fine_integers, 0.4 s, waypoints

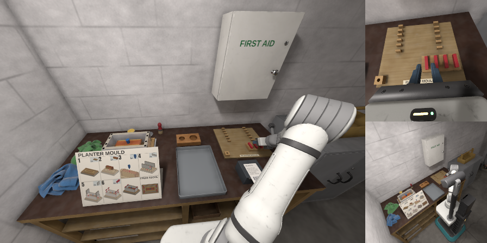R 544 -402 114, 67 -2 -74, -3 -100 0, 25. Base. Head -5 36. Camera 10 143 704, 81 -7 -59, -9 -100 0
54386,-40233,11448,29241,-383,11180,2455,0,0,0,-861,6271

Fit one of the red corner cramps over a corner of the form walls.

57709,-40321,5322,29250,-382,11170,2455,-1,0,0,-851,6275
